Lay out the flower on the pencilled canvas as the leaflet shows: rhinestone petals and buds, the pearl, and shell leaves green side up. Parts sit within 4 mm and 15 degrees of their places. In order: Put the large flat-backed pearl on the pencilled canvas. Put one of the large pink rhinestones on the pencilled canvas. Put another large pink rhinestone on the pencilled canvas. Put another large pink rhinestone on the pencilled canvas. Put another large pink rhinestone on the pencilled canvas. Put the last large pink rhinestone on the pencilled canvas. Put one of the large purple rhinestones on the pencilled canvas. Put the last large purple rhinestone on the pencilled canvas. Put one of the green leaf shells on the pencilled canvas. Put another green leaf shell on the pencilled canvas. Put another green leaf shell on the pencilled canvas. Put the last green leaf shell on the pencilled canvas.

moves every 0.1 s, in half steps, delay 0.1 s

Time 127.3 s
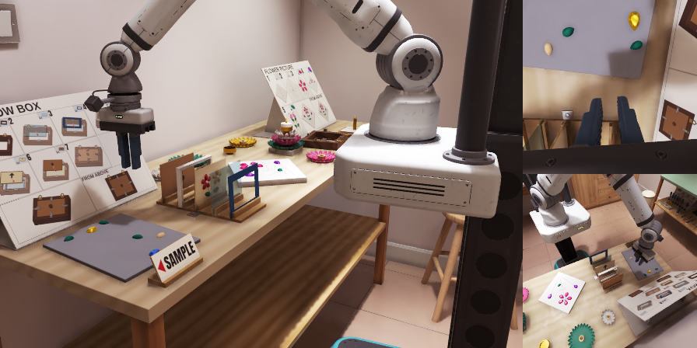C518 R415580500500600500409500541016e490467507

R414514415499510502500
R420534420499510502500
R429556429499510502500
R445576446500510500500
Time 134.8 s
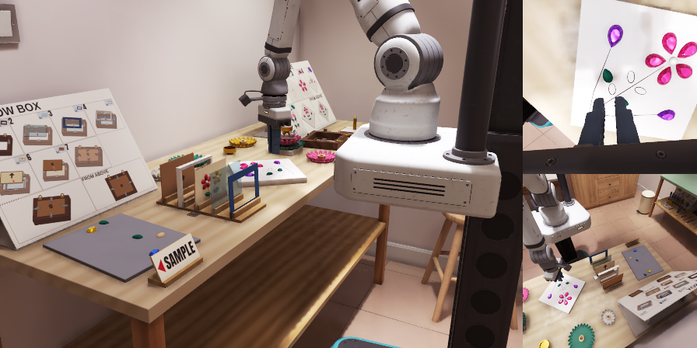C518 R504597584500600500456501590010e525450562

R503530502502504501497
hold
R500500500500500500497
hold
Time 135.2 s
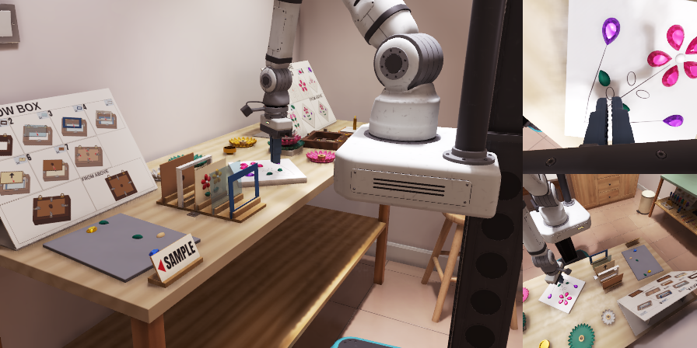C518 R504600584500600500458500591000e523453564

hold
R492500494500506500516
R482500487500514500500
R477500480500518500500
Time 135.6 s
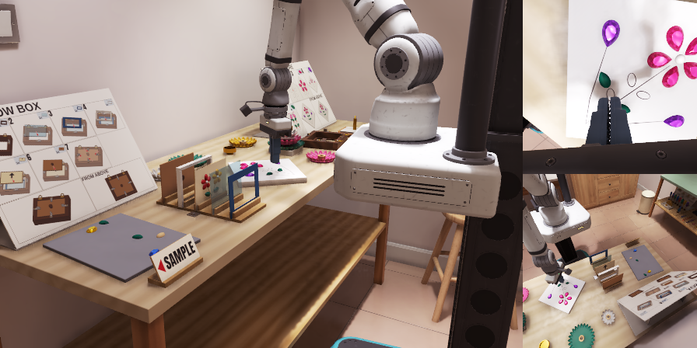C518 R502600582500600500463500593015e522453563

R479500482501518498500
R486500489
R494500495500506500500
hold
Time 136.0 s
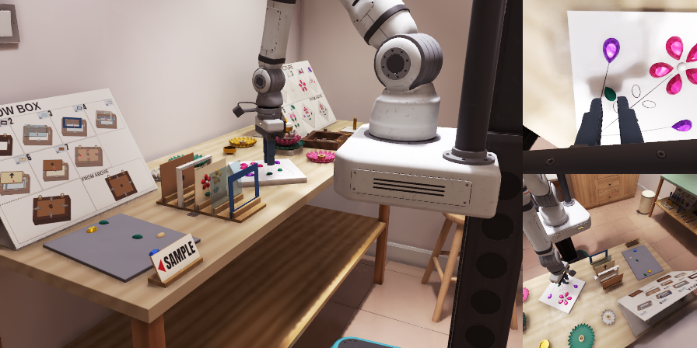C518 R499600580500600500469500595016e520453561

hold
hold
R499498502500490500500
R500498503500480500500
R502500501500472500500
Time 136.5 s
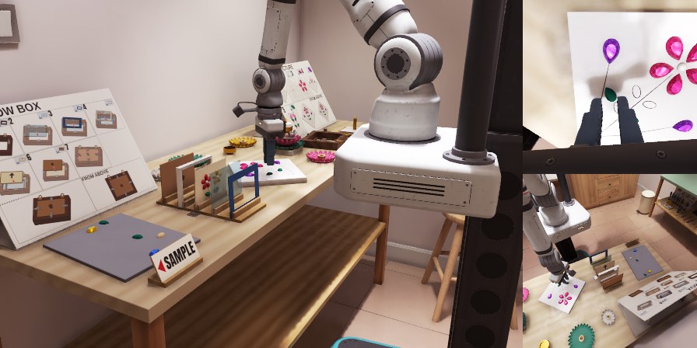C518 R499600580500600500466500594016e520453561

R503500500500468500500
R503500500500464500500
R502498501500462500500
R502500501500468500500
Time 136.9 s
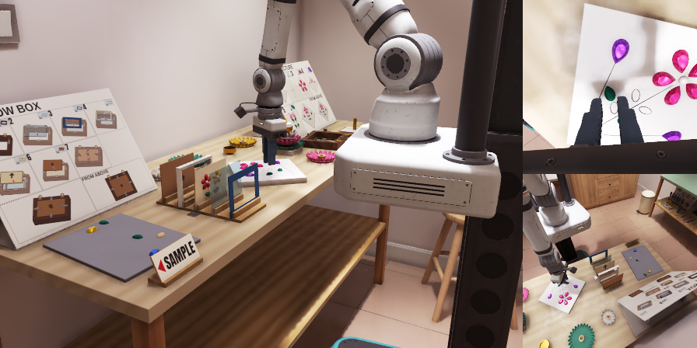C518 R500600581500600500443500582016e520453561

R500500500500476500500
R500500500500486500500
hold
hold
